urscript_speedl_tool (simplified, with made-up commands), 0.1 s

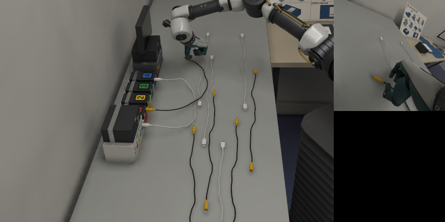R 40 941 1568, -10 99 10, 74 0 67, 8, tips 18 31 107, 18 63 108, 7 44 74, -10 40 66, -21 39 59. Base. Camera 1815, -5 62 79, 100 8 0

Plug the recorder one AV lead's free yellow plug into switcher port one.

speedl(in_tool([0.025, -0.005, 0.075, -0.02, -0.01, 0.09]), a=5)
rq_move(234)
set_thumb([0.000, 0.000, 0.000])
set_index([0.000, 0.000, 0.000])
set_middle([0.000, 0.000, 0.000])
set_ring([0.000, 0.000, 0.000])
set_little([0.000, 0.000, 0.000])
set_base([0.000, 0.000, 0.00])
